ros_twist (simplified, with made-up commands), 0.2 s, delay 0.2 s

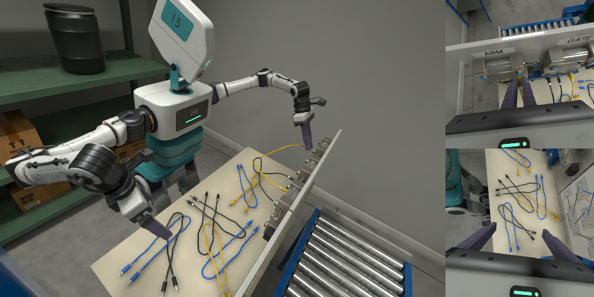R 373 -400 250, 12 38 -92, 96 -30 0, 128. L 612 267 277, 50 -2 -87, -4 -100 0, 13. Base. Camera 672 -615 764, -40 70 -59, 81 58 14

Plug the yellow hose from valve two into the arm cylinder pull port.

right_twist: {linear: {x: 0.000, y: 0.000, z: 0.000}, angular: {x: 0.00, y: 0.00, z: 0.00}}
right_gripper: {position: 0.128}
left_twist: {linear: {x: 0.016, y: -0.001, z: -0.003}, angular: {x: 0.01, y: -0.12, z: -0.01}}
left_gripper: {position: 0.000}
cmd_vel: {linear: {x: -0.002, y: 0.000}, angular: {z: 0.00}}
